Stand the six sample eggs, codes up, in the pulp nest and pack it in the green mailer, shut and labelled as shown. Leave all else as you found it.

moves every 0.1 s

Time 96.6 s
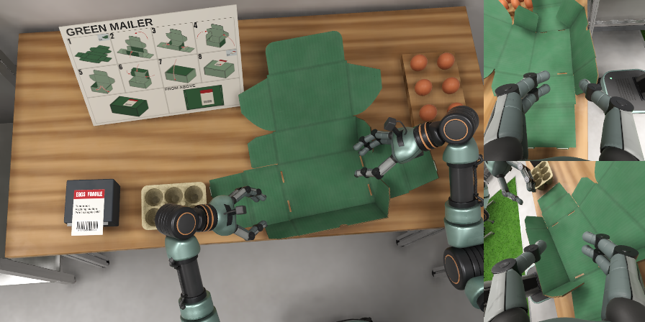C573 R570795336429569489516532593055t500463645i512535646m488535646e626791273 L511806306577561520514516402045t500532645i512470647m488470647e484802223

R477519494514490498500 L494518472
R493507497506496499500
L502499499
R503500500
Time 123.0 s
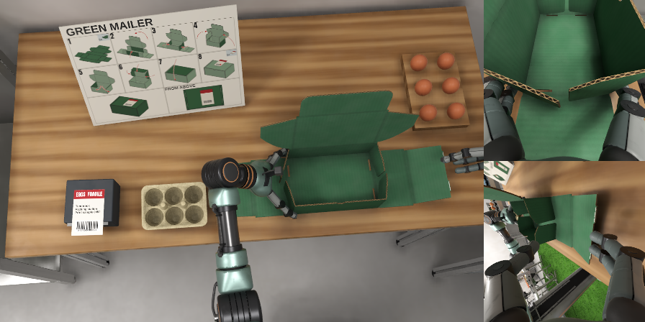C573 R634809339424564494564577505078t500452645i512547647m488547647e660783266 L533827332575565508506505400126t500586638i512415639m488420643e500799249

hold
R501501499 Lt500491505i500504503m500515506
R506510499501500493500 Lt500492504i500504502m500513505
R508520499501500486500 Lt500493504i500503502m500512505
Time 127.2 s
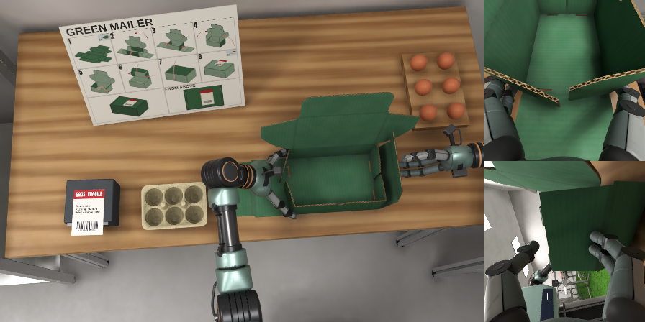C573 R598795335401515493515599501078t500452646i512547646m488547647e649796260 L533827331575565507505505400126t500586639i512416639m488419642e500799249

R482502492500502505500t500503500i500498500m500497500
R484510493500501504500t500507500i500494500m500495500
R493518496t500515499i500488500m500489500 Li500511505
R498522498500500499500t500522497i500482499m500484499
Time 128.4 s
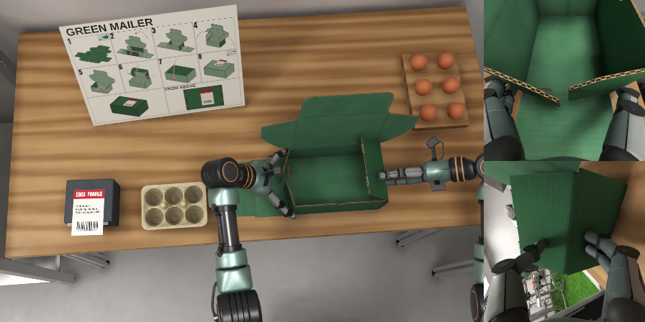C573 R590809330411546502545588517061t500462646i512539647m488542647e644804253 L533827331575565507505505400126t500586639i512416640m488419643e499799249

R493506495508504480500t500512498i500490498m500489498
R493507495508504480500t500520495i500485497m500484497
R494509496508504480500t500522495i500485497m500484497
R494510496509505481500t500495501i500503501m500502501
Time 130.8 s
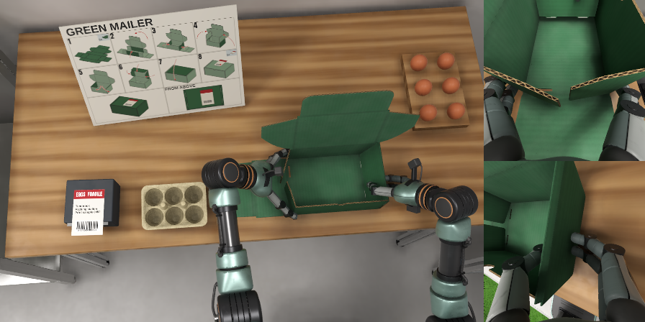C573 R589822329453579539588539526022t500478645i512517645m488517645e622815237 L534827331575565507506505400126t500587638i512417640m488420643e500799249

R501507499500502497500t500518493i500492498m500492498 Lt500488506m500506503
R501509499500502497500t500519492i500491497m500491497
R500512500500501497500t500519492i500490497m500490497
R500511500t500519492i500491497m500490497
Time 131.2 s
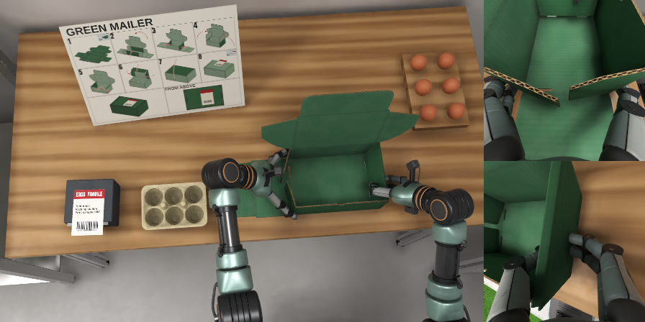C573 R589823329458580542590535525013t500483643i512514644m488514644e619815236 L534827331575565507505505400126t500586639i512416639m488419643e500799249

Ri500491498
R500509499498500500500i500490497m500490497
hold
Rt500519492i500489496m500489496
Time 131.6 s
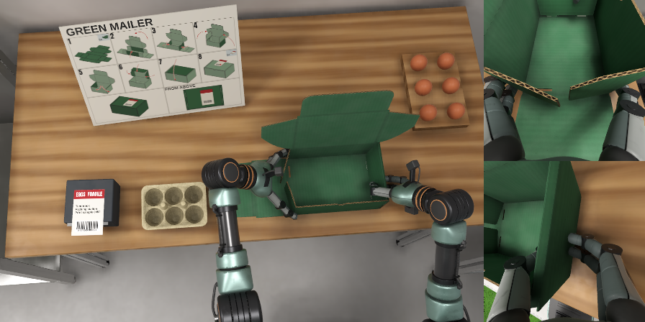C573 R590823329458580542591535525012t500484643i512513644m488513643e619815236 L534827331575565507505505400126t500586639i512416639m488419643e500799249

hold
Rt500520491i500488496m500488496
hold
hold
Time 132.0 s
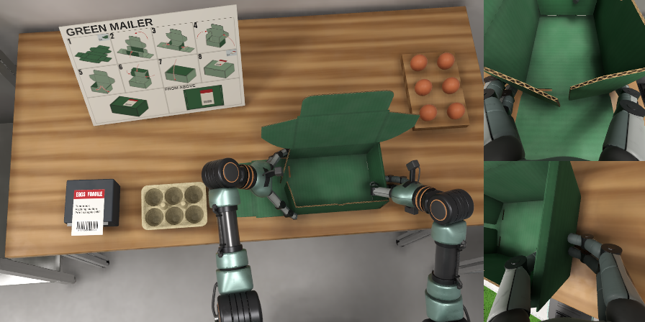C573 R590824329458580542591534525010t500485643i512512644m488512643e619815236 L534827331575565507505505400126t500586639i512416639m488419643e500799249

R498503499
R498498499498500501500
R499497499498498504500
R500496499499496508500
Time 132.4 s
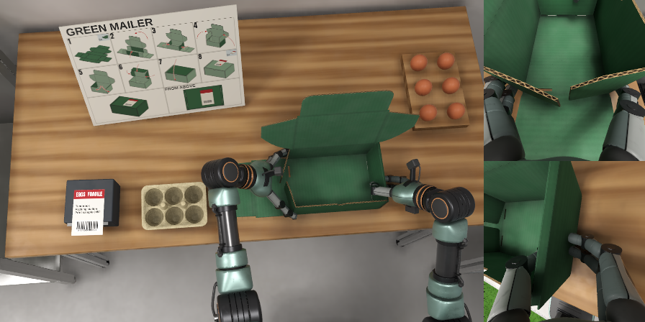C573 R590823329457581540590536525010t500485643i512513644m488513644e620815236 L533827331575565507505505400126t500587639i512417639m488419643e500799249

R501496499500495509500
R501495499500495510500
R501495499499495510500
R502494499499495510500t500518491i500489496m500488496
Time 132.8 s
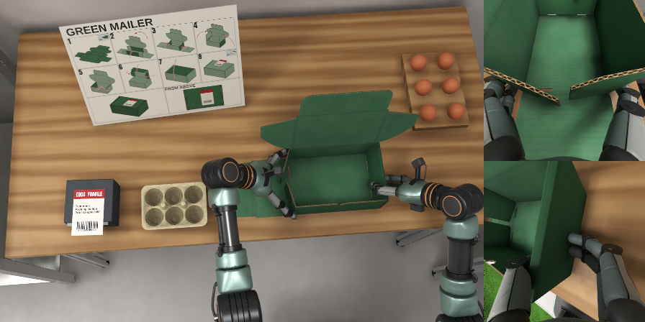C573 R590822329446576537584546529013t500484644i512514644m488514644e628815237 L533827331575565507505505400126t500587639i512417639m488419643e500799249

Rt500521490i500486495m500486495
hold
Rt500521489i500485494m500484494
hold
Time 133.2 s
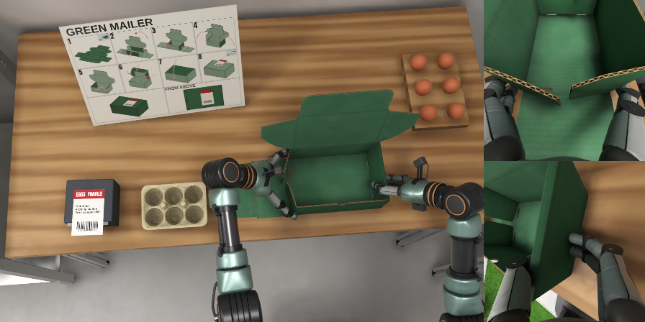C573 R590822329443574535582548530014t500484644i512515645m488515645e630815238 L534827331575565507505505400126t500587638i512417640m488420643e500799249

R498498499501500500500
R497500499501503495500
R497503498501505492500 Lt500487506
R497506498501504492500
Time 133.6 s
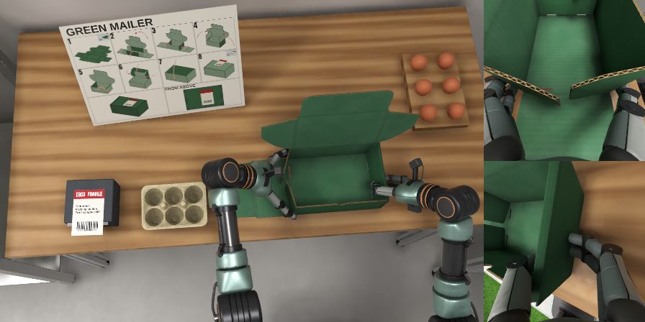C573 R590823329453579540588539526011t500486643i512514644m488514644e623815237 L533827331575565507505505400126t500587639i512417640m488420643e500799249

R498508499501503494500t500519491i500484494m500483494
R499510499
R499510499499501499500
hold
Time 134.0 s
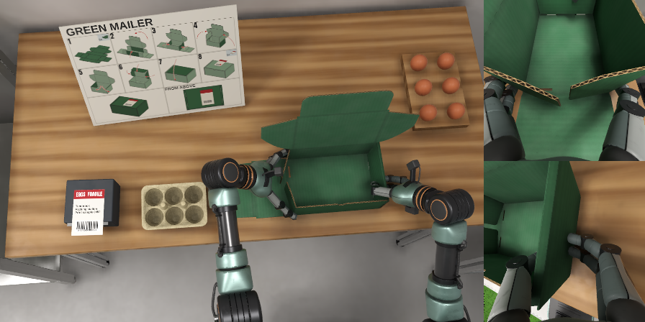C573 R590823330458580542591534524008t500487643i512512644m488512644e619815236 L533827331575566507505505400126t500586639i512417640m488419643e500799249

hold
L500499500t500491505i500509505m500504502
L499499500t500497502i500503502m500501501
L498498500t500501499i500500499m500499499
L497497500t500502498i500498498m500498498
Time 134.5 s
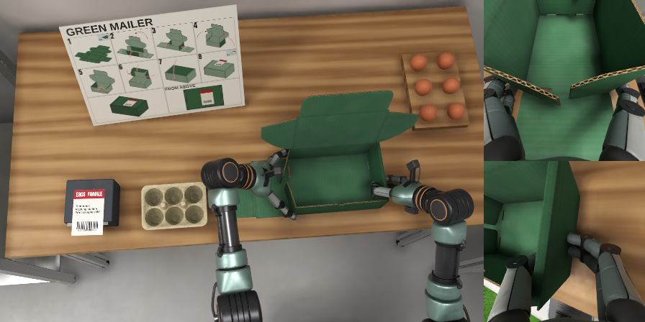C573 R590823330458580542591534524008t500487643i512511644m488512644e619815236 L533827331575565507505505400126t500587638i512416639m488419643e499799249

L491491499t500503497i500497497m500497497
L485486498t500504497i500495498m500495497
L482482494497499500500t500511491i500486493m500483489
L483481490495499500500t500512490i500486493m500481488
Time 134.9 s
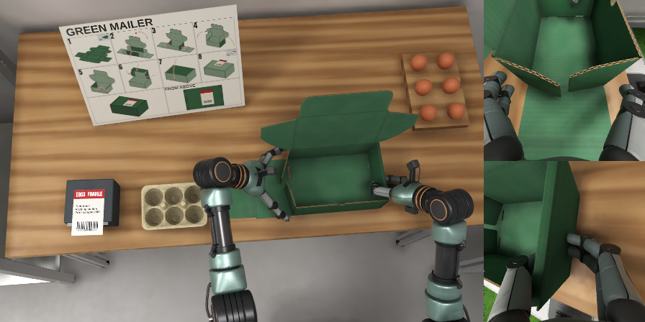C573 R590823330458581542591534524007t500487643i512511644m488512644e619815236 L528822330575566507506504400126t500593634i512409635m488412638e496798249

L489486491i500490494
Li500495496
L500500499499500500500t500502498
hold
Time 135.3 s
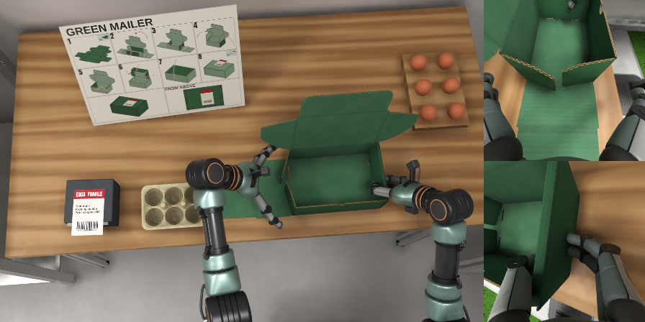C573 R590823330458581542591534524007t500487643i512511644m488512644e619815236 L525819328575566505506500400126t500602626i512399629m488398629e494798249

hold
hold
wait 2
Lt500496503i500502502m500504503
Lt500488511i500511509m500513510
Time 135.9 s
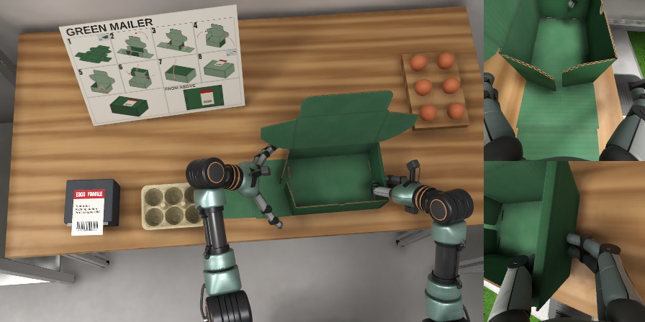C573 R590824330458581542591534524006t500488642i512511644m488511644e619815236 L525819328575566505506500400126t500601626i512399630m488398629e494798249

Lt500479517i500521515m500522515
Lt500477516i500524514m500524514
Li500518509
Lt500491505m500510505
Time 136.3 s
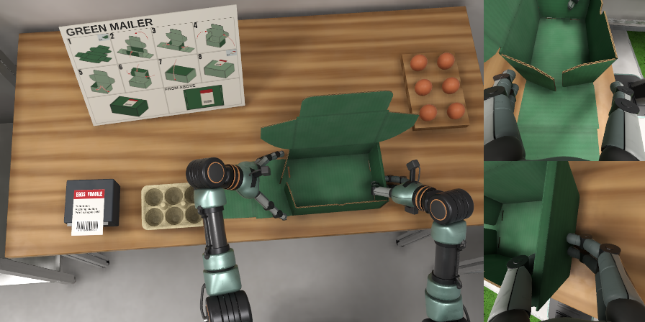C573 R590824330458581542591534524006t500488642i512511644m488511644e619815236 L525819328575566505506500400126t500578644i512423645m488422645e494798249

Lm500504502
Li500501501
L499498499t500495500i500506501m500505500
L499492496500500498500t500495500m500505500
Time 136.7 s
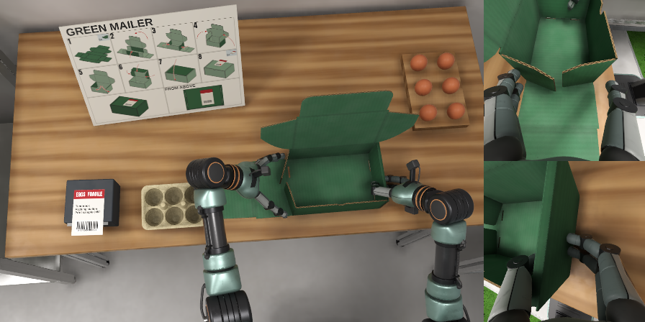C573 R590824330458581542591534524006t500488642i512511644m488511644e619815236 L525819328575566505506500400126t500575646i512426646m488426647e494798249

L499485492501500497500i500505500m500505500
L500481491501500497500t500496500i500504500m500505500
L501481491501500497500i500504500m500505500
L503481492500500496500t500497500i500505500m500504500
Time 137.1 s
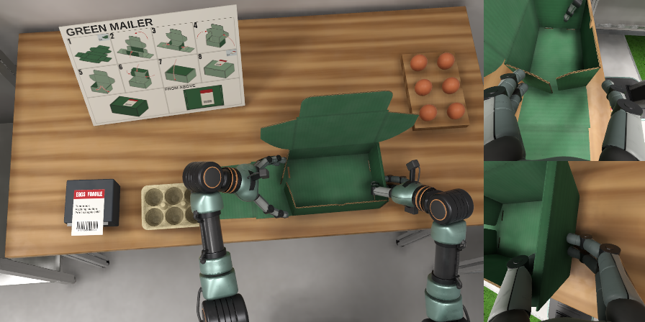C573 R590824330458581542591534524006t500488642i512511644m488511644e619815236 L525812325578563506506501400117t500568646i512434647m488435647e492799247

L506481493500501496500t500497500i500504500m500504500
L510482495500501496500t500497500i500504500m500504500
L513484497501500496500t500497500i500504500m500504500
L515487499501500496500t500497500i500504500m500504500
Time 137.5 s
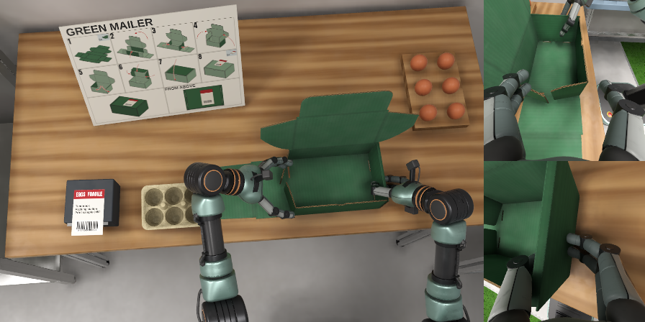C573 R590824330458581542591534524006t500488642i512511644m488511644e619815236 L529804322581559505506501400108t500564646i512439647m488439647e492799246

L517489501500500497500t500497500i500504500m500504500
L518490503500500497500t500497500i500504500m500504500
L519492503500500497500t500497500i500504500m500504500
L519494504501500496500t500497500i500504500m500504500
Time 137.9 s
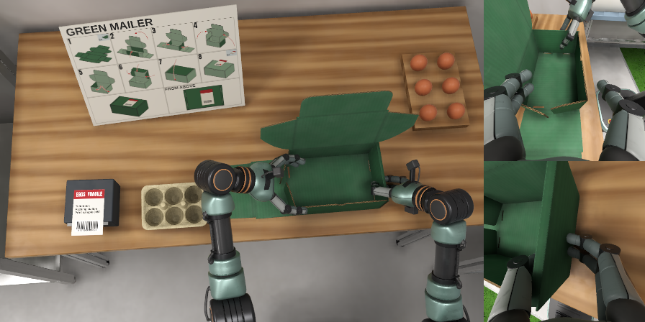C573 R590824330458581542591534524006t500488642i512511644m488511644e619815236 L537800323583555506506501400100t500560646i512444647m488444647e496800248

L519495505501500496500t500497500i500504500m500505500
L519496505500500497500t500496500i500505500m500505500
L520496505500500497500t500496499i500505500m500505500
L520497505500500496500t500496500i500505500m500505500
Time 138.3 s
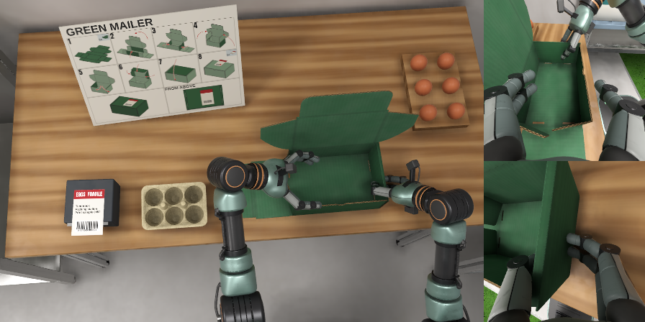C573 R590824330458581542591534524006t500488642i512511644m488511644e618815236 L545798325586551506506501400090t500556646i512449647m488449647e502799249

L520498505501500496500t500497500i500505500m500505500
L520500505501500497500t500496500i500505500m500505500
L520500505500500497500t500496500i500505500m500505500
L520501506500500497500t500496500i500505500m500505500
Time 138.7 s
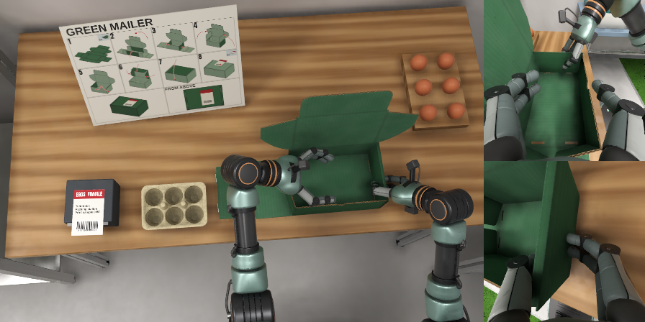C573 R590824330458581542591534524006t500488642i512511644m488511644e618815236 L552798327588547506506502400081t500552646i512454647m488454647e508799250

L519502506500500496500t500496500i500505500m500505500
L519502505500500496500t500496500i500505500m500505500
L519503505500500497500t500496500i500505500m500505500
L519503506500500497500t500496500i500505500m500505500
